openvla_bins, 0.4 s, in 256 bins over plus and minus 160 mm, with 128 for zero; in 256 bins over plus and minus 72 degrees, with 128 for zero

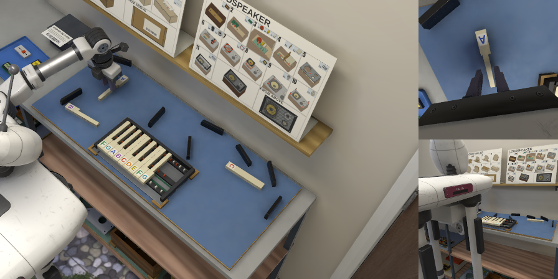R -345 -189 1866, -1 52 86, 80 52 -30, 26. Base. Camera 1480, 7 -58 -81

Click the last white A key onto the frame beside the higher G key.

128 135 136 128 129 129 61 128 128 128
